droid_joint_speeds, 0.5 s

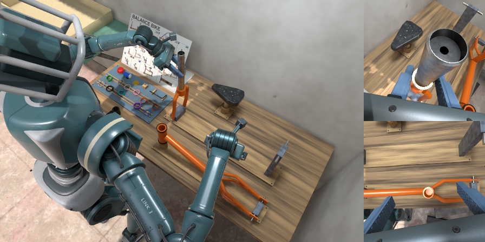R joints 102 113 -94 130 -92 74 7, 326 -439 307, 41 7 -91, 18 -98 0, 110. L joints 70 15 -62 95 -114 69 7, 511 -97 341, 30 -63 -71, -90 -44 0, 39. Torso joints 400. Base. Camera -114 -582 1106, 45 35 -82, 61 -79 0

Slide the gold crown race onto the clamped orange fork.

[0.00, 0.00, 0.00, 0.00, 0.00, 0.00, 0.00, 0.00, -0.28, 0.05, -0.15, -0.04, -0.20, -0.27, -0.08, 0.70, 0.000, 0.000, 0.000, 0.000]
